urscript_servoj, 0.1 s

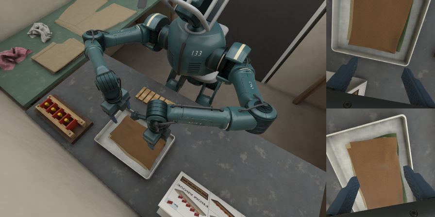R joints 105 25 -88 87 -80 97 -27, 492 -89 958, 5 0 -100, -100 0 -5, 76. L joints 109 29 -94 89 104 -93 -32, 496 114 960, 6 -2 -100, -100 1 -6, 75. Torso joints 266. Base. Camera 643 270 1576, -39 -31 -87, -57 82 -4
servoj([1.8265, 0.4429, -1.5351, 1.5188, -1.3914, 1.6993, -0.4793]) # right
rq_move(79) # right
servoj([1.9052, 0.5143, -1.6416, 1.5458, 1.8150, -1.6276, -0.5499]) # left
rq_move(80) # left
set_torso([0.266])
set_base([0.000, 0.000, 0.0000])

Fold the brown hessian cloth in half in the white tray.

servoj([1.8311, 0.3946, -1.5290, 1.4075, -1.3601, 1.7411, -0.5335]) # right
rq_move(69) # right
servoj([1.9069, 0.4833, -1.6362, 1.4496, 1.8430, -1.6782, -0.6075]) # left
rq_move(68) # left
